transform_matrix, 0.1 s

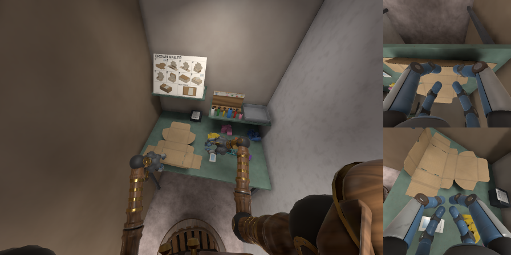R 638 -216 146, 43 62 -66, 73 -66 -14, 21, tips 0 -20 179, 20 0 179, 0 20 179, -20 0 179. L 594 160 106, 45 -22 -87, -33 86 -39, 48, tips 0 34 179, 33 0 179, 0 -34 178, -34 0 179. Base. Head -8 47. Camera 110 -12 973, 67 -10 -74, -14 -99 0
right matrix: 0.525 0.735 0.429 0.638 0.424 -0.663 0.617 -0.216 0.738 -0.142 -0.660 0.146; gripper: 0.021; thumb: 0.000 -0.020 0.179; index: 0.020 0.000 0.179; middle: 0.000 0.020 0.179; ring: -0.020 0.000 0.179
left matrix: -0.831 -0.328 0.449 0.594 -0.459 0.861 -0.220 0.160 -0.314 -0.389 -0.866 0.106; gripper: 0.048; thumb: 0.000 0.034 0.179; index: 0.033 0.000 0.179; middle: 0.000 -0.034 0.178; ring: -0.034 0.000 0.179
base: 0.000 0.000 0.000
head: -0.145 0.828

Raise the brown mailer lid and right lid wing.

right matrix: 0.526 0.735 0.428 0.640 0.423 -0.663 0.618 -0.217 0.738 -0.144 -0.660 0.145; gripper: 0.020; index: 0.019 0.000 0.179
left matrix: -0.871 -0.367 0.326 0.626 -0.436 0.883 -0.174 0.148 -0.224 -0.294 -0.929 0.110; index: 0.034 0.000 0.178; middle: 0.000 -0.034 0.179
base: 0.000 0.000 0.001
